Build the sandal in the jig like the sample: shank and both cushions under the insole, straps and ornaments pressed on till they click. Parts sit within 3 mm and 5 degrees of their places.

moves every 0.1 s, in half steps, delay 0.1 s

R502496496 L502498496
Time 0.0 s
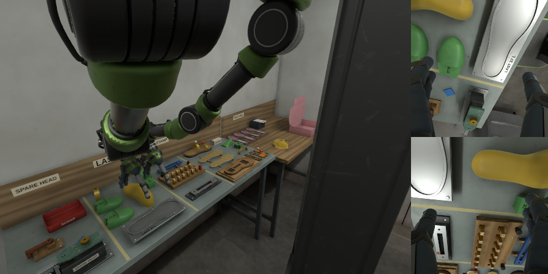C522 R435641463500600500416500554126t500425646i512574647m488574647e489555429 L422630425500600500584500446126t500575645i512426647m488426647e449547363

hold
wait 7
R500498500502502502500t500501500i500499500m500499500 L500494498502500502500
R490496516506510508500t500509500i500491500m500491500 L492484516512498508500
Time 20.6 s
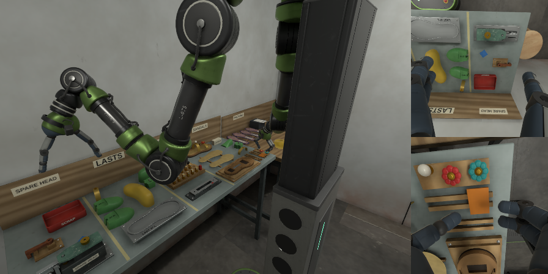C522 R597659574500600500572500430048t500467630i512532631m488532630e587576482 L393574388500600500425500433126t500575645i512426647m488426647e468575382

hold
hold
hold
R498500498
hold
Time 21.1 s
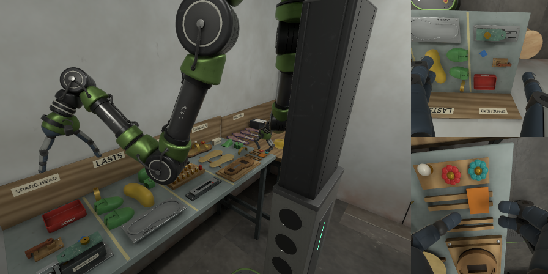C522 R597659574500600500572500430048t500467630i512532631m488532630e587576482 L393574388500600500425500433126t500575645i512426647m488426647e468575382

hold
hold
R502524496
R502550496
R502562496
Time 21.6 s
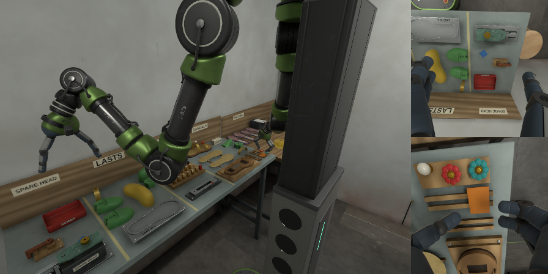C522 R597661573500600500572500430048t500467630i512532631m488532630e588576483 L393574388500600500425500433126t500575645i512426647m488426647e468575382

R502552498
R502530500
R502514498
hold
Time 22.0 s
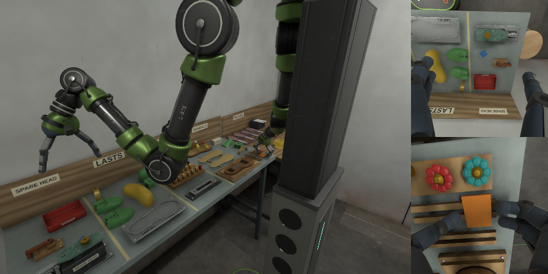C522 R597670573500600500572500430048t500467630i512532631m488532630e589574487 L393574388500600500425500433126t500575645i512426647m488426647e468575382

Rt500504500i500496500m500496500
Rt500505500i500495500m500495500
Rt500505500i500495500
Rt500505500i500495500m500495500
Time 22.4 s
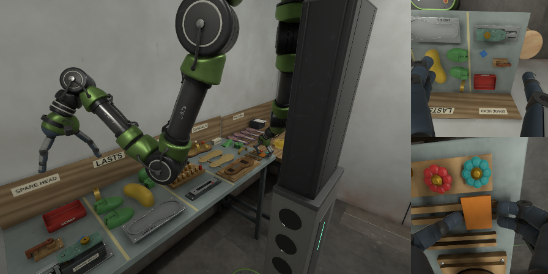C522 R597670573500600500572500430042t500470630i512529631m488529631e589574487 L393574388500600500425500433126t500575645i512426647m488426647e468575382

Rt500505500i500495500m500495500
Rt500505500i500495500m500495500
Rt500505500i500495500m500495500
Rt500501500i500499500m500499500
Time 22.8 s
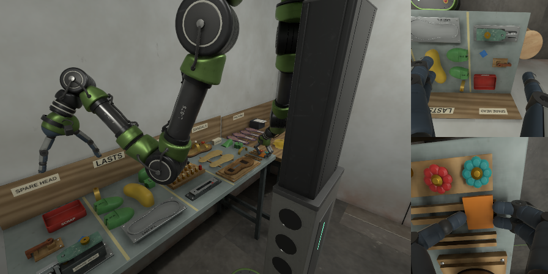C522 R597670573500600500572500430032t500475630i512524631m488524631e589574487 L393574388500600500425500433126t500575645i512426647m488426647e468575382

Rt500503498i500498499m500499499
R500500498t500504498m500498499
Rt500505498i500497499m500497499
hold
Rt500503499
Rt500502499i500497499m500497499
